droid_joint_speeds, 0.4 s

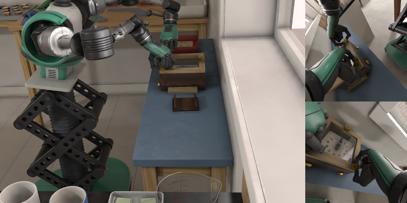R joints 112 44 -101 128 59 -86 98, 454 -84 941, 0 1 -100, 98 -19 -1, 8, tips 11 30 106, 22 62 108, 6 43 69, -10 40 61, -21 40 55. L joints 101 50 -92 103 118 -64 -50, 461 79 941, 0 1 -100, 12 99 1, 8, tips 21 -30 106, 18 -64 108, 6 -43 68, -10 -40 61, -21 -39 55. Torso joints 216. Base. Camera 570 -1499 1552, -10 88 -47, 99 8 -7

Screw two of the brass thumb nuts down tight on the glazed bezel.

[0.18, -0.65, -0.18, -0.54, 0.72, -0.65, 1.52, 1.00, 0.007, 0.003, -0.003, 0.001, -0.002, -0.001, 0.000, 0.000, -0.010, 0.000, 0.001, -0.007, -0.001, 0.001, -0.006, -0.10, -0.57, 0.11, -0.70, 0.25, -1.03, -1.47, 1.00, -0.003, -0.002, -0.002, 0.000, 0.000, 0.000, 0.000, 0.000, -0.011, 0.000, -0.001, -0.004, -0.002, -0.003, -0.006, 0.004, 0.000, 0.000, 0.000]
